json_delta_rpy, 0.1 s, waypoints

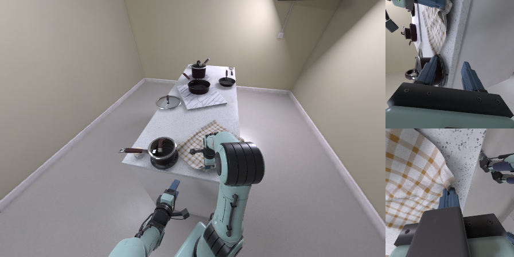R 204 -405 946, 0 0 -100, -72 69 0, 3. L 240 -195 974, 40 -79 -47, -21 42 -88, 55. Camera 10 -61 1623, 48 -54 -69, -75 -67 0

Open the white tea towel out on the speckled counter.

{"right": {"position": {"x": -48.1, "y": -21.5, "z": 2.4}, "rotation": {"roll": 0.4, "pitch": 0.3, "yaw": 6.1}, "grip": 0.06}, "left": {"position": {"x": -0.6, "y": 0.0, "z": -0.3}, "rotation": {"roll": 0.2, "pitch": -0.2, "yaw": 0.1}}}
